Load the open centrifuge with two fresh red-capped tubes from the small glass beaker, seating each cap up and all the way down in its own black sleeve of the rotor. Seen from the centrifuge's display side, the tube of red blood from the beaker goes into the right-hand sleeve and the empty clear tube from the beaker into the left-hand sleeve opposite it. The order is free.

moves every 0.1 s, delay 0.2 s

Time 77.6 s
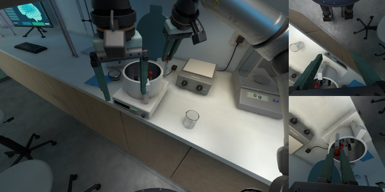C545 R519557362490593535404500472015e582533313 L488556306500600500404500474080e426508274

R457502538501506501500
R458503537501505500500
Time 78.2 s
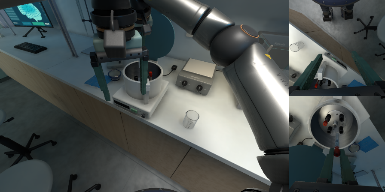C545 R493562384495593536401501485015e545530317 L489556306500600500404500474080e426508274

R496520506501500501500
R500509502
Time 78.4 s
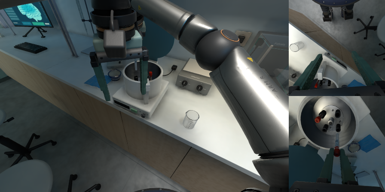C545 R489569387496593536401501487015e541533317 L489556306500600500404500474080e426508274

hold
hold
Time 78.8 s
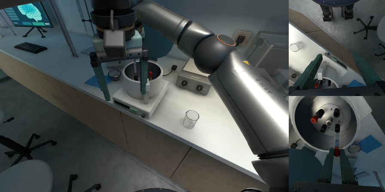C545 R490570387495593537401500486015e542534317 L488556306500600500404500474080e426508274

R501515501
R500513500
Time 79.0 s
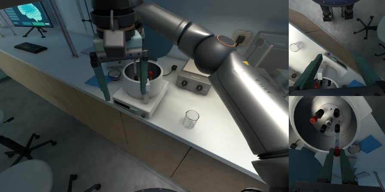C545 R490574387495593537401500486015e543536318 L488556306500600500404500474080e425508274

R500511500
R500509500
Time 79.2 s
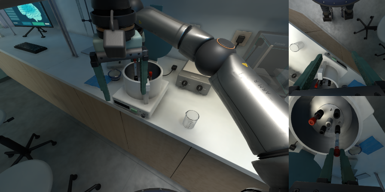C545 R490576387495593537401500487015e544537318 L488556306500600500404500474080e425508274

R500506500
hold
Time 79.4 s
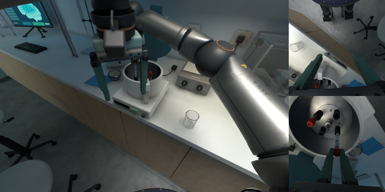C545 R490578387495593537401500486015e544538318 L488556306500600500404500474080e425508274

hold
hold
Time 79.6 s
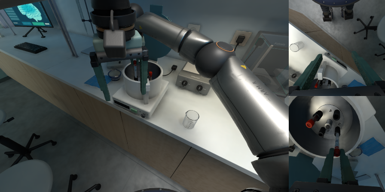C545 R490579387495593537401500486015e544539319 L488556306500600500404500474080e426508274

R500506500
R500513500
R500518500
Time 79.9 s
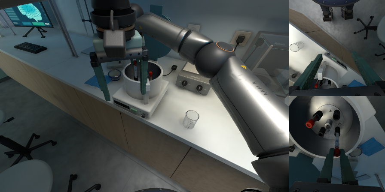C545 R490579387495593537401500486015e545539319 L488556306500600500404500474080e426508274

R500518500
R500516500
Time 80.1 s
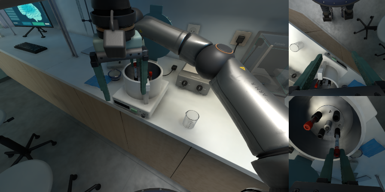C545 R490583387495593537401500486015e545541319 L488556306500600500404500474080e426508274

R500512500
hold
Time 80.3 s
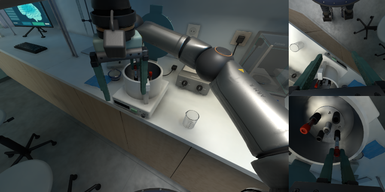C545 R490587387495593537401500486015e546543319 L488556306500600500404500474080e425508274

R500502500
hold
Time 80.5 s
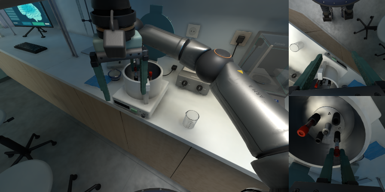C545 R490588388495593537401500486015e546543320 L488556306500600500404500474080e425508274

hold
R500502500499500500533
hold
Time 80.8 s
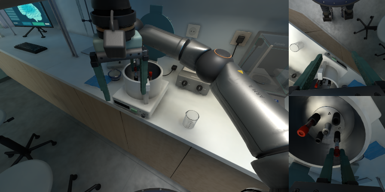C545 R490588388495593537401500486016e546543320 L488556306500600500404500474080e425508274

R499501500500500500500
hold
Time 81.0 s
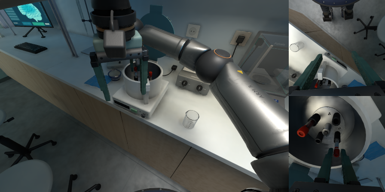C545 R490589387495593537401500486029e546543319 L488556306500600500404500474080e426508274

hold
hold
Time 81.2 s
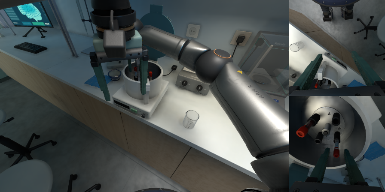C545 R490589387495593537401500486047e546544320 L488556306500600500404500474080e426508274

R500496500
R501488500
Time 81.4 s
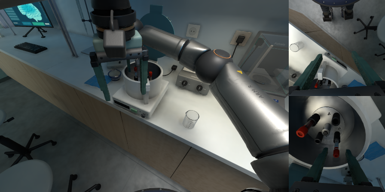C545 R490589387495593537401500486048e546543319 L488556306500600500404500474080e426508274

R500477500
R500465500
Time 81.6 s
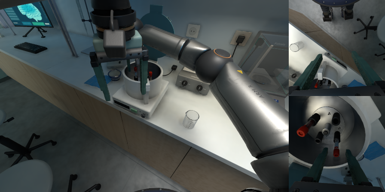C545 R490586387495593537401500487048e546542319 L488556306500600500404500474080e426508274

R502456496
R506453489
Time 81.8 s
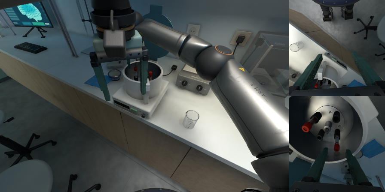C545 R490579387495593537401500486048e544539319 L488556306500600500404500474080e426508274

R510459479
R515469470
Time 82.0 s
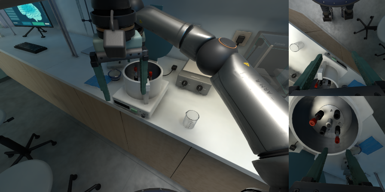C545 R491569385495593537401500486048e545534318 L488556306500600500404500474080e426508274

R516481469
R513491476
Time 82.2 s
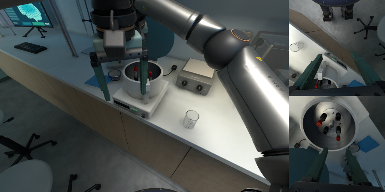C545 R494562379495593537401500486048e551530318 L488556306500600500404500474080e426508274

R507497485
R503500494
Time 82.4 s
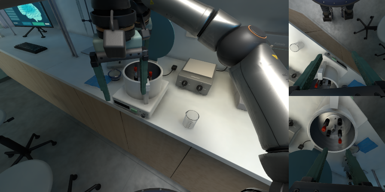C545 R497559373495593538401500486048e557529318 L488556306500600500404500474080e425508274

hold
hold
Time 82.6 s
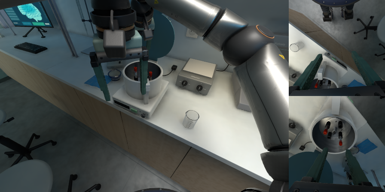C545 R497559372495593537401500486048e559529317 L488556306500600500404500474080e425508274

hold
hold
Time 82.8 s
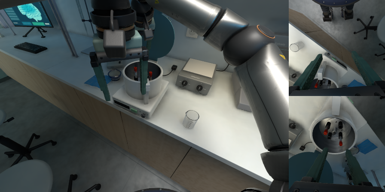C545 R497559372495593537401500487048e558529317 L488556306500600500404500474080e425508274

hold
hold
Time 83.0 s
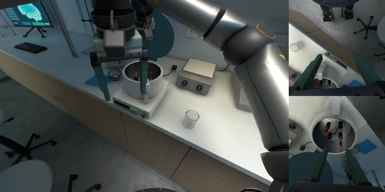C545 R497559372495593537401500487048e558529317 L489556306500600500404500474080e426508274

hold
hold
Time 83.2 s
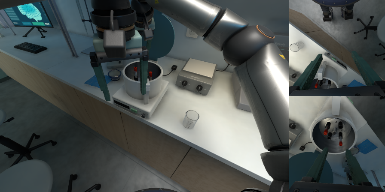C545 R497559372495593537401500487048e558529317 L489556306500600500404500474080e426508274

hold
